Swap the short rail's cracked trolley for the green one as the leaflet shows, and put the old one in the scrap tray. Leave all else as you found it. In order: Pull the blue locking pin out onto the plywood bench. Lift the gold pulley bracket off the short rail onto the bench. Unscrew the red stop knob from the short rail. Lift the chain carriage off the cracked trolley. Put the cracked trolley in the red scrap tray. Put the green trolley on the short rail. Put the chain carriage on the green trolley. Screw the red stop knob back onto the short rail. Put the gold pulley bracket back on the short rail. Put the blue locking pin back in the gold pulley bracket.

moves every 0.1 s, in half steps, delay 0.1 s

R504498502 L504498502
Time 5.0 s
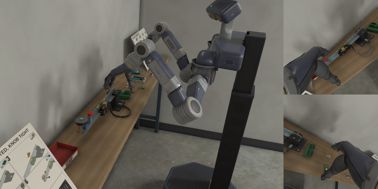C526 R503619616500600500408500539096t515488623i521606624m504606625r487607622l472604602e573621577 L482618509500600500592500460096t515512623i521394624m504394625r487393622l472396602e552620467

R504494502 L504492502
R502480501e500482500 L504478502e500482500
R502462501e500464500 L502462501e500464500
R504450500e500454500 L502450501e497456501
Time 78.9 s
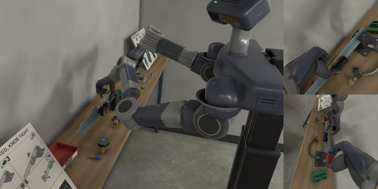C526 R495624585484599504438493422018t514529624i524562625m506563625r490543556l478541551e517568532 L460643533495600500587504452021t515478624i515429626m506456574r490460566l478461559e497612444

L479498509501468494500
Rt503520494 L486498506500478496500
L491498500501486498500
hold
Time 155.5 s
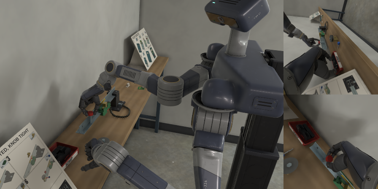C526 R448646499501600500400501501018t513530624i524563625m505562624r490541557l479540552e532592452 L460652421431571517478502403021t515478624i515429625m507456574r490460566l479461559e547647355

R500500500502582501500
R500500500502582501500
R500500500502584501500t506521493i498491497r500502499l500501500
R500500500502588501500e482528517
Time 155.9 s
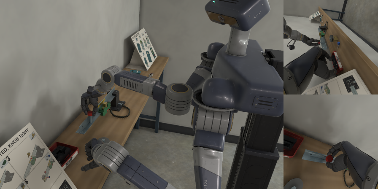C526 R448646499501600500419501558018t513530624i524564625m505563624r490542556l478541551e538599447 L460652421431571517478502403021t515478624i515429625m507456574r490460566l479461559e547646355

R499500502502584501500
R499498502502566501500
R501498503502542501500
R501498503500520500500
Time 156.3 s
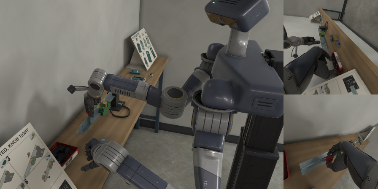C526 R448646498501600500467500594018t514530624i524564625m505563624r490543556l478542551e532603452 L460652421431571517478502403021t515478624i515429625m507456574r490460566l479461559e547646355

hold
hold
R501498503499494502500t504513496i499493498m500495498
R499498502499484502500t501503500i500498500m500499500
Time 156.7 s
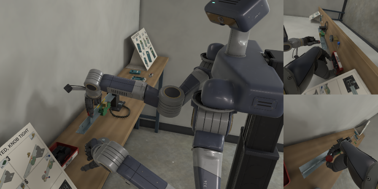C526 R448646498501600500472500596018t514530624i524564625m505563624r490543556l478542551e532603453 L460652421431571517478502403021t515478624i515429625m507456574r490460566l479461559e547647355

R499500502500454500500t500499500i500501500m500501500e522496480
R499500502500424500500t499498500i500503500m500503500
R502500501499414502500t500498500i500504500m500504500e528476474
R504498502501418503500t500495500i500505500m500504500r500499501l500500501
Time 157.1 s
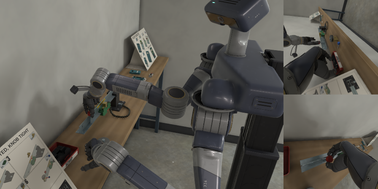C526 R448646498501600500442501582023t514528625i524565625m505565625r490543556l478542551e536602449 L460652421431571517478502403021t515478624i515429625m507456574r490460566l479461559e547646355

R503498504502420501500i500502500m501504500r500498504l501498503
R503498504500420500500t501497499i500501500r500499503l501497504
R503498504500420500500r500498506l500499504
R504498502500416500500t501501500m500500501r500499504l500499502
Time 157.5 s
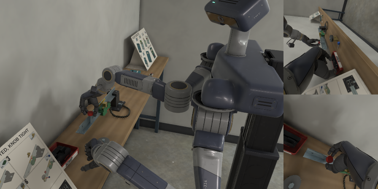C526 R448646498501600500406501534031t514523625i524569625m506569625r490542559l478540554e536594448 L460652421431571517478502403021t515478624i515429625m507456574r490460566l479461559e547646355

R504500502500408500500r500500504l500500502
R504498502499398502500r500501503e437484566
R504498502499392502500r500500502l500500503
R502498501499390502500r500500502l501500502e436492590
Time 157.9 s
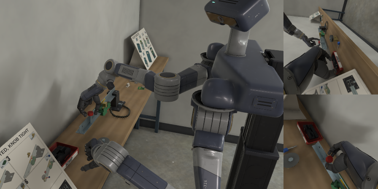C526 R448646498500600501406501467031t515524625i524569625m506570626r490541564l478539557e526589458 L460652421431571518478503403021t515478624i515429625m507456574r490460566l479461559e547646355

R504500502498388499500r500499501
R504498502498390499500t500505500i500496500m500495500r500499501l501500501
R507500504501398498500t500506500i500495500e458512600
R508500502501408498500t500506500i500495500m500494500e467506596
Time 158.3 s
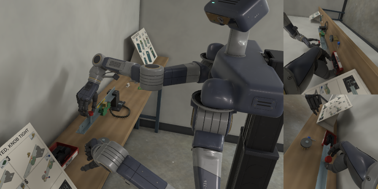C526 R447646498499600500469500405027t515526625i524567625m506567626r490540566l479539559e512590482 L460652421431571517478502403021t515478624i515429625m507456574r490460566l479461559e547647355

R506498501498430499500t500501500i499500500m500499500
R506500501498462499500t500508497i499497499m500497498r500500499l500500499
R504500500500486500500t501516495i499493498m500494497r500500497l500500497
R504500500500494500500t501520493i499490497m500492496
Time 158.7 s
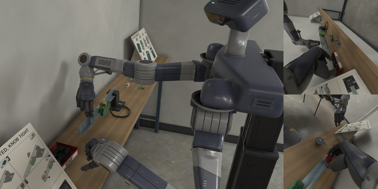C526 R448646499500600500511500401022t516528625i524566625m506564625r490540566l479539559e509591492 L460652422431571517478502403021t515478624i515429625m507456574r490460566l479461559e547647355

R504498500500514500500t501519494r500500497
R504498500500548500500t501519494m500492497r500500497l501501498
R503498499500572500500l501501498
R503498499500588500500r500500497l501501498e527490419
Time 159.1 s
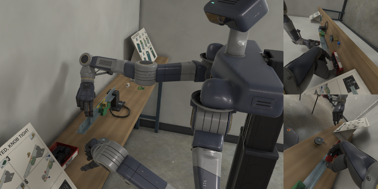C526 R448646499500600500497500400019t515530624i524564625m506563624r490540562l479539556e510591488 L459652422431571517478502403021t515478624i515429625m507456574r490460566l479461559e547647355

R503498499500602500500r500500497l500500498
R501498498500608500500e548486406
R501498498502608501500r500501498l500500498
R501500498502608501500e563504411
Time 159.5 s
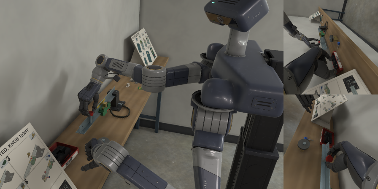C526 R448646499500600500431500428019t514529624i524564625m506563625r490540559l479540553e518589469 L460652421431571517478502403021t515478624i515429625m507456574r490460566l479461559e547647355

R501500498502608501500
R500498500500600500500t505519494r499501499l500501499e559506436 Le499502502
R500498500500590500500e550506454 Le497502501
R500500500502582501500
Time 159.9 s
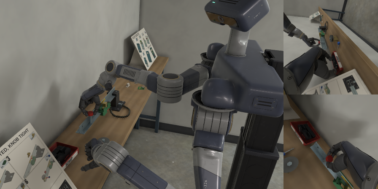C526 R448646499500600500400500498019t513530624i524564625m506563625r490541558l479541552e531590452 L460652421431571517478502403021t515478624i515429625m507456574r490460566l479461559e547647355

R500498500502580501500r500501499l500501499
R500498500502578501500
R500500500502580501500e504542500
R500498500502584501500
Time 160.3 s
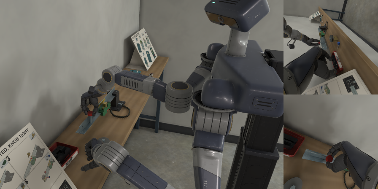C526 R448646499500600500416500555019t515530624i524564625m506563625r490542556l478542551e538597447 L460652421431571517478502403021t515478624i515429625m507456574r490460566l479461559e547647355

R500498500500586500500
R499498502501570498500
R499498502503550499500
R501498503502528501500
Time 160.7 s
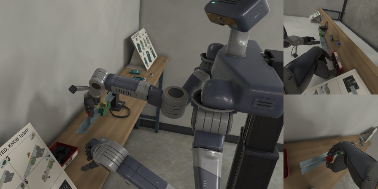C526 R448646498500600500461500592019t514530624i524564625m506563625r490542556l478542551e534603451 L460652421431571517478502403021t515478624i515429625m507456574r490460566l479461559e547647355

hold
hold
R501498503500494500500t504517495i498493498m500493498r500501500
R499498502500484500500t502507498i499497499m500497499
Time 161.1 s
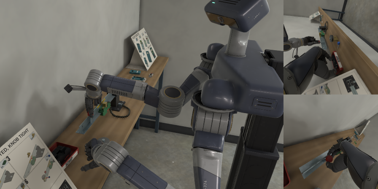C526 R448646498500600500472500596019t514530624i524564625m506563625r490542556l478542551e532603453 L460652421431571517478502403021t515478624i515429625m507456574r490460566l479461559e547647355

R499498502500452500500t500499500i500501500m500501500r500499500
R500498500498420499500t499498500i501502500m500502500r500499500e531486471
R502500501500412500500t499498500i501503500m500503500
R504500502499418502500t499497500i500504500m500503500e513460484
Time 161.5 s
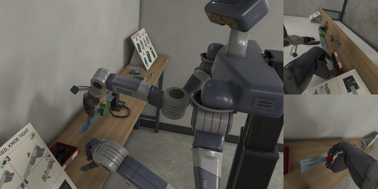C526 R448646498501600500441501581023t515527624i524565625m506565625r490542556l478542551e536602449 L460652421431571518478502403021t515478624i515429625m507456574r490460566l479461559e547647355

R504500502499420502500i500502500
R504498502502420501500t500498500i500501500m500502500r500500502l500499501e483468511
R503498504502418501500i500501500m500502500r500500504l500499503
R504498502500414500500t501499500r500499503l501497504
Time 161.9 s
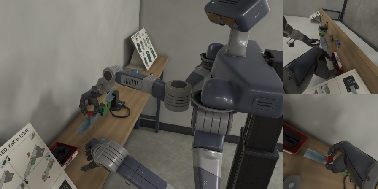C526 R448646498500600500403500526029t514525624i524568625m506568625r490542557l478541551e534593449 L460652421431571518478502403021t515478624i515429625m507456574r490460566l479461559e547647355

R504498502500406500500r500499506l501498505
R502498501499398502500l500499502e436478568
R502500501497392501500r500499504l500500502
R502498501498390499500r500500502l500500502
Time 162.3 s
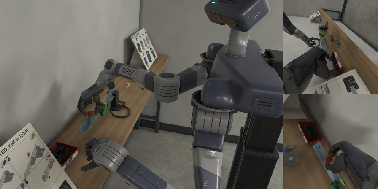C526 R448646498500600501406500465030t515524624i524569625m506569625r490540563l478539556e526589458 L460652421431571517478502403021t515478624i515429625m507456574r490460566l479461559e547647355

R504500502500388500500r500500502e444504597
R506500501498390499500t500504500i500496500m500495500l501500503
R506498501498400499500
R507498504501408498500t500504500e467510596
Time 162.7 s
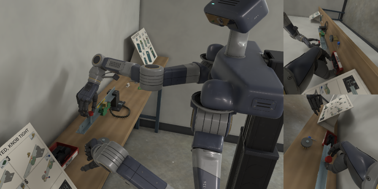C526 R447646498499600500462500408029t515524624i524568625m506568625r490540565l478539558e513590478 L460652421431571517478502403021t515478624i515429625m507456574r490460566l479461559e547647355

R505500503501432498500t500499500i500496500m500496500e479504577
R505500503498466499500t499500500i500499500m501500500
R506500501498488499500t500507498i499498499m500497499r500500499l500500499
R505498503500494500500t501516496i498495498m500495497r500500497l500500497
